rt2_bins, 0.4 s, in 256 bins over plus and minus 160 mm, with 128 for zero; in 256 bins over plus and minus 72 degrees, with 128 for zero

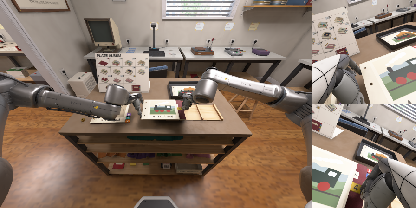R 587 -162 71, 0 17 -99, 98 -18 -3, 0, tips 22 48 87, 19 50 134, 7 47 80, -11 44 72. L 590 83 70, 1 -34 -94, -100 -3 0, 64, tips 9 5 134, 13 -104 135, 7 -47 75, -11 -44 66. Base. Head 0 42. Camera 139 1 516, 74 0 -67, 0 -100 0

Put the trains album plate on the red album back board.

0 128 128 128 128 128 128 255 128 128 128 128 128 128 128 128 128 128 128 128 128 128 128 128 128 128 134 128 128 128 128 128 128 128 128 128 128 128 128 116 201 128 128 128
